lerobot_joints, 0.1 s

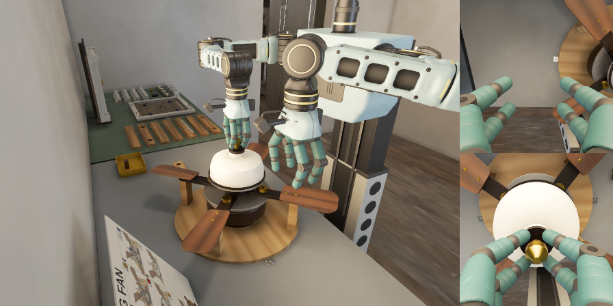R joints 88 23 -87 109 -91 93 5, 388 -18 266, 0 -1 -100, -17 -99 1, 13, tips 19 -15 132, 19 15 131, -19 15 131, -19 -14 131. L joints 102 70 -89 117 -81 98 -43, 413 281 330, 0 0 -100, -1 -100 0, 54, tips 18 35 131, 19 -36 131, -19 -35 131, -19 35 131. Torso joints 801. Base. Camera 744 684 631, -38 -80 -46, -90 43 -1
{"right_j1.pos": 88.3, "right_j2.pos": 23.3, "right_j3.pos": -86.6, "right_j4.pos": 108.8, "right_j5.pos": -90.7, "right_j6.pos": 93.3, "right_j7.pos": 4.9, "right_grip.pos": 12, "right_thumb_x.pos": 18.9, "right_thumb_y.pos": -14.6, "right_thumb_z.pos": 131.5, "right_index_x.pos": 18.6, "right_index_y.pos": 14.9, "right_index_z.pos": 131.0, "right_middle_x.pos": -18.6, "right_middle_y.pos": 14.8, "right_middle_z.pos": 131.2, "right_ring_x.pos": -18.6, "right_ring_y.pos": -14.4, "right_ring_z.pos": 130.8, "left_j1.pos": 101.7, "left_j2.pos": 70.0, "left_j3.pos": -89.3, "left_j4.pos": 117.5, "left_j5.pos": -81.4, "left_j6.pos": 98.5, "left_j7.pos": -42.8, "left_grip.pos": 49, "left_thumb_x.pos": 18.5, "left_thumb_y.pos": 34.9, "left_thumb_z.pos": 131.3, "left_index_x.pos": 18.6, "left_index_y.pos": -35.7, "left_index_z.pos": 130.8, "left_middle_x.pos": -18.6, "left_middle_y.pos": -34.8, "left_middle_z.pos": 131.1, "left_ring_x.pos": -18.6, "left_ring_y.pos": 34.8, "left_ring_z.pos": 131.4, "t1.pos": 801.4, "forward.pos": 0.0, "left.pos": 0.0, "turn_left.pos": 0.0}

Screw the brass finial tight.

{"right_j1.pos": 88.3, "right_j2.pos": 23.2, "right_j3.pos": -86.6, "right_j4.pos": 109.0, "right_j5.pos": -90.8, "right_j6.pos": 93.4, "right_j7.pos": -26.8, "right_grip.pos": 12, "right_thumb_x.pos": 18.9, "right_thumb_y.pos": -14.7, "right_thumb_z.pos": 131.5, "right_index_x.pos": 18.6, "right_index_y.pos": 14.9, "right_index_z.pos": 130.9, "right_middle_x.pos": -18.6, "right_middle_y.pos": 14.9, "right_middle_z.pos": 131.1, "right_ring_x.pos": -18.6, "right_ring_y.pos": -14.9, "right_ring_z.pos": 131.3, "left_j1.pos": 101.7, "left_j2.pos": 70.0, "left_j3.pos": -89.3, "left_j4.pos": 117.5, "left_j5.pos": -81.4, "left_j6.pos": 98.5, "left_j7.pos": -42.8, "left_grip.pos": 49, "left_thumb_x.pos": 18.7, "left_thumb_y.pos": 35.2, "left_thumb_z.pos": 130.4, "left_index_x.pos": 18.6, "left_index_y.pos": -36.1, "left_index_z.pos": 130.8, "left_middle_x.pos": -18.6, "left_middle_y.pos": -35.6, "left_middle_z.pos": 131.0, "left_ring_x.pos": -18.6, "left_ring_y.pos": 34.7, "left_ring_z.pos": 131.5, "t1.pos": 801.4, "forward.pos": 0.1, "left.pos": -0.2, "turn_left.pos": 0.0}
